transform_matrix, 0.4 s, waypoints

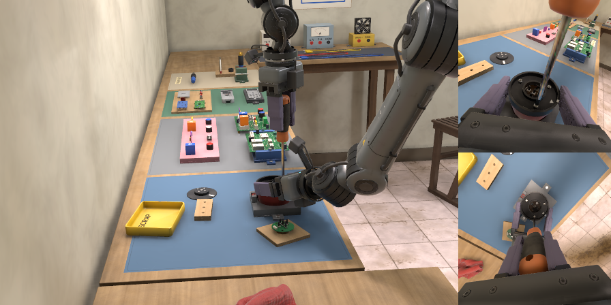R 330 48 207, -2 1 -100, -68 -73 1, 33. L 342 30 59, 42 -85 -32, -89 -45 0, 81. Base. Camera 506 1176 544, -5 -94 -33, -100 7 -4
right matrix: 0.732 -0.681 -0.020 0.330 -0.681 -0.732 0.009 0.048 -0.021 0.007 -1.000 0.207; gripper: 0.033
left matrix: 0.146 -0.894 0.423 0.342 -0.282 -0.447 -0.849 0.030 0.948 0.005 -0.317 0.059; gripper: 0.081
base: 0.000 0.000 0.000

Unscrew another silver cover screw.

right matrix: -0.146 -0.989 -0.007 0.330 -0.989 0.146 0.019 0.046 -0.018 0.010 -1.000 0.207; gripper: 0.020
left matrix: 0.146 -0.894 0.423 0.342 -0.280 -0.448 -0.849 0.030 0.949 0.005 -0.316 0.059; gripper: 0.072
